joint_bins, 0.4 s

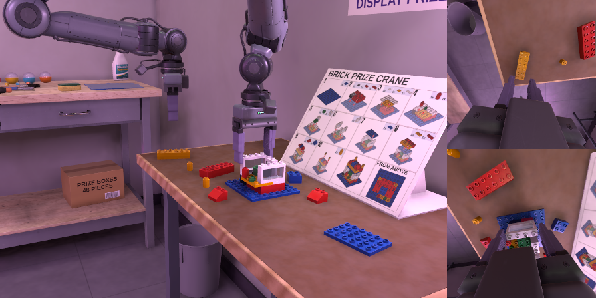R joints 61 -6 -114 59 -58 -15 50, 393 50 71, 0 0 -100, 96 28 0, 72. L joints -34 -11 15 122 5 -87 -25, 218 312 127, 0 0 -100, -3 -100 0, 30. Torso joints 639. Base. Camera 148 -866 332, 18 95 -25, 98 -18 1

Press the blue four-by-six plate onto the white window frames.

142 146 136 161 116 124 154 254 133 145 101 107 135 141 151 82 129 128 128 128
